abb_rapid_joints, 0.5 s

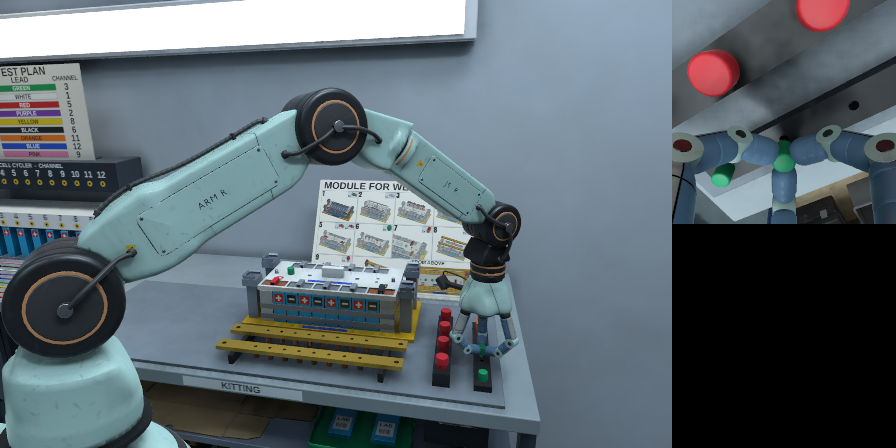R joints 50 53 69 7 54 6, 379 -487 37, -2 0 -100, 50 -87 -1, 10, tips 0 -13 132, 11 7 132, -11 7 132. Torso joints 272. Base. Camera -453 -438 526, 93 25 -28, 25 -97 -3
MoveAbsJ [50.2,52.6,68.8,7.0,54.3,6.1], vmax, fine, tool0;
g_MoveTo 10.2;
Set_thumb [0.0,-12.9,131.9];
Set_index [11.5,6.8,131.7];
Set_middle [-11.2,6.7,131.7];
Set_torso [271.8];
Set_base [0.0,0.0,0.0];

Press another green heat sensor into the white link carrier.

MoveAbsJ [44.4,39.4,77.6,6.1,58.3,12.8], vmax, fine, tool0;
g_MoveTo 0.0;
Set_thumb [0.0,1.3,121.5];
Set_index [-6.9,-4.3,115.4];
Set_middle [7.0,-4.5,115.4];
Set_base [0.0,-0.1,0.0];
